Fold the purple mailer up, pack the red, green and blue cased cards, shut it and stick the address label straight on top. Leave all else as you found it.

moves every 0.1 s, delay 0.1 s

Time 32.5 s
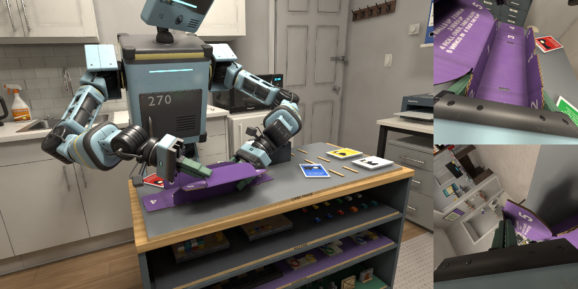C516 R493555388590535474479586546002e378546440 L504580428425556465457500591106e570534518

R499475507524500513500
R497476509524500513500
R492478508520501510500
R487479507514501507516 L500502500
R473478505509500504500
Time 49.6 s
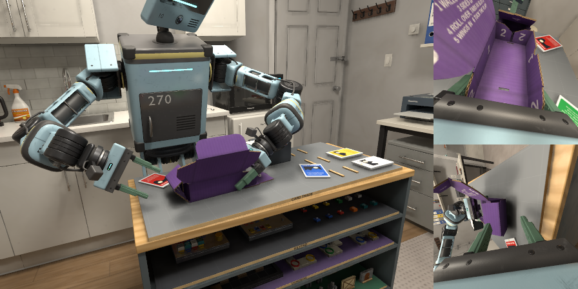C516 R455565402579556523455580461062e356539443 L504580428424556466459500591105e573524514

R508504504
R515508508
R520508511
R522504512
R523500512498501503500e510499494
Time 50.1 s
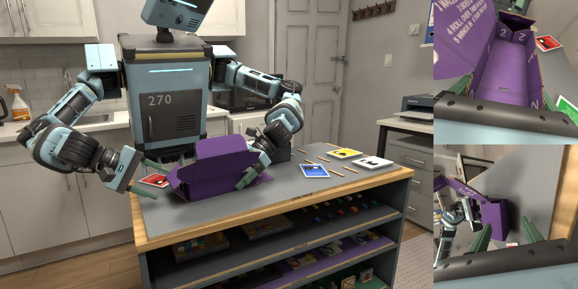C516 R461568405579556523455580461062e359541443 L504580428424556466459500591105e572524514

R523496511497501506496e511494491
R523495511494503510500e514490488
R523496511493504515494
R521499507492504521500
R518501501492505525495
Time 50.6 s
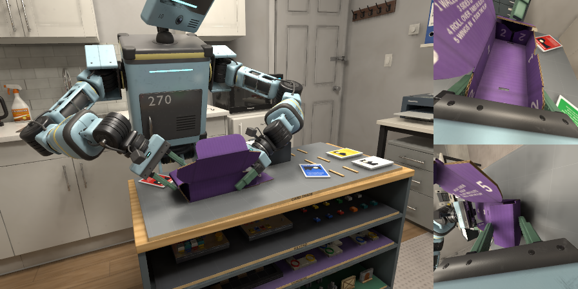C516 R475566411565575514436563457055e370536435 L504580428424556466459500591105e573524514

R514503499490505527500
R509505499489505528494
R504506500488505527500
R502507501488504525495
R499509501488504523500
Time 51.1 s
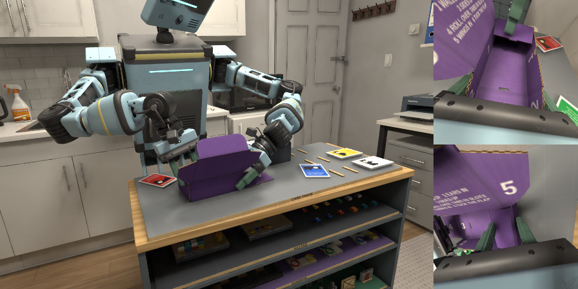C516 R479569411521597493411516457040e392525428 L505580428425556465458500591105e573524514

R498509501490503521491
R496509500492503517500
R496509500494502513490
R495509500496501509490
R497509500498500506490
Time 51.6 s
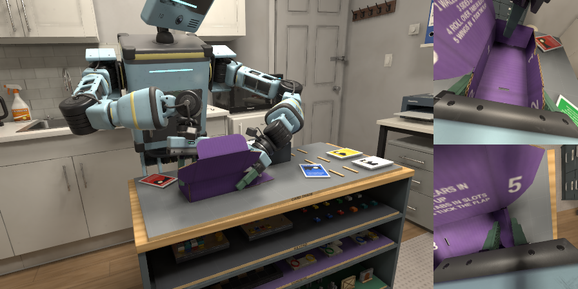C516 R476572410492597478409484462024e404521428 L505580428425556466458500591105e573524514

R496509500500498504490
R498509500502497501491
R499508501503497498500e494501499
R500508501503499496500
R501508501505499493500
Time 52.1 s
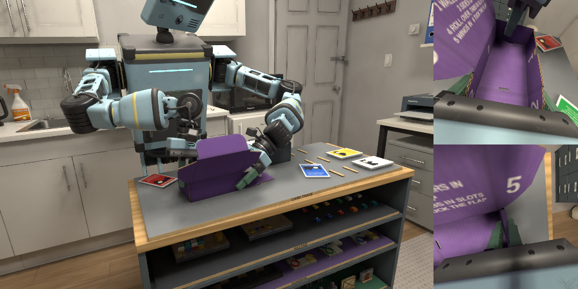C516 R475573409491597477410482460012e404521428 L505580428425556466458500591105e573524514

R501508502507499489500
R502508502508499486490
R502508502509500486496
R502509502506500492500
R501510502502499498500
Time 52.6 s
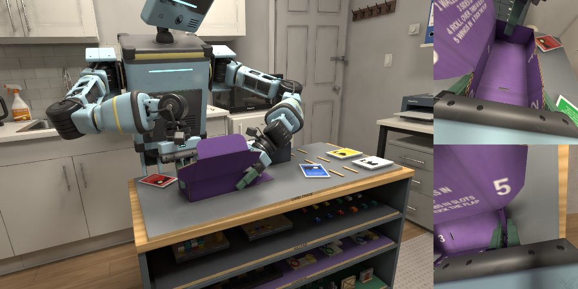C516 R475573409511599487409505459009e394524428 L505580428425556465458500591105e573524514

R501513501500499502500
R500516501499499504500
R500517501500500503500
hold
hold
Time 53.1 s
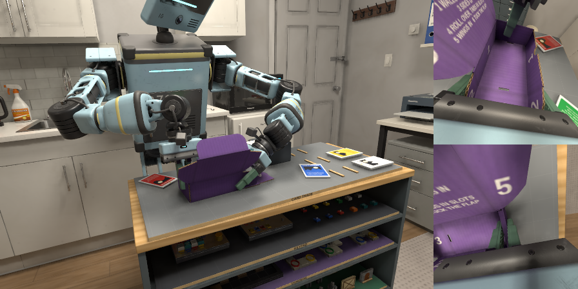C516 R475574409507598484409500459009e396524428 L505580428425556465458500591105e573524514

R500513502
R500512502502499501513
hold
R500512502
hold
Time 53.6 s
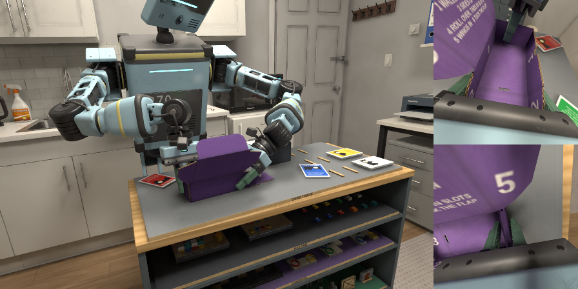C516 R476577410507599486409500458022e396525429 L505580428424556465458500591105e573524514

R499499500500500500500
R499488500
R499476499
R499470499e500483494
R499472500500500501500
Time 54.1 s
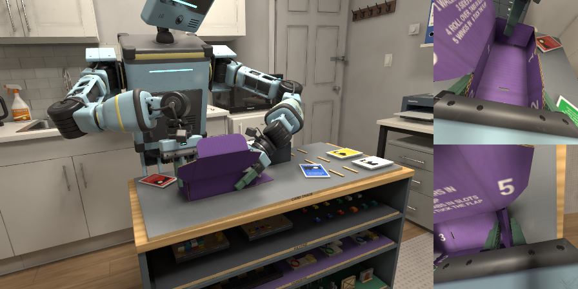C516 R475570410507599485409500458022e396523428 L504580428424555466459500591106e573524514

R504481502499501505500
R509492505497501508500
R511501506497501509500
R508506504498501508500
R504508502499501505500
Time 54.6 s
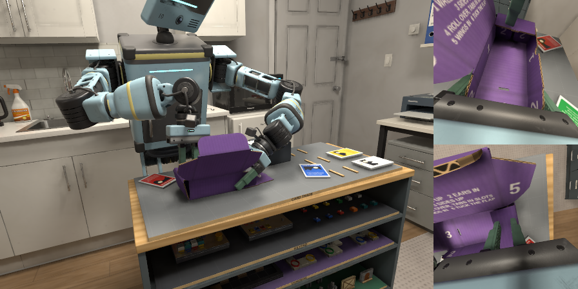C516 R478564411496598482409489460022e403517427 L504580428424556466459500591105e573524514

R501509500
R501510500
R501510500
R500509501
R500511500
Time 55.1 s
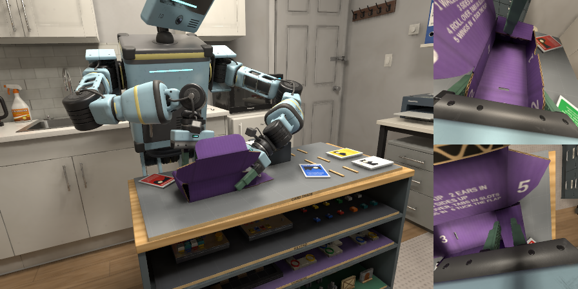C516 R479567411493598481409486461022e407518428 L504580428424556466459500591105e573524514

hold
hold
R500500500
R500488500501500498500
R499473500501500497500
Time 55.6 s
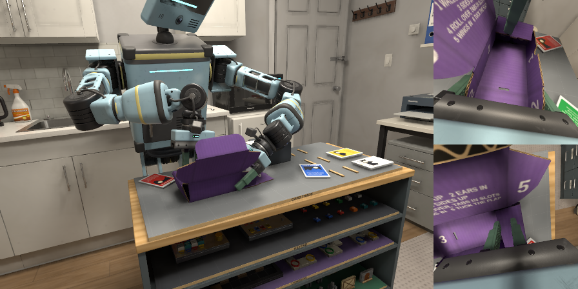C516 R479566411492598482409486460022e407518428 L504580428424556466459500591105e573524514

R495465498502499494540
R487478494507497485500e460497492
R478495490512495475500
R474505489514494470500
R476507490514494469500
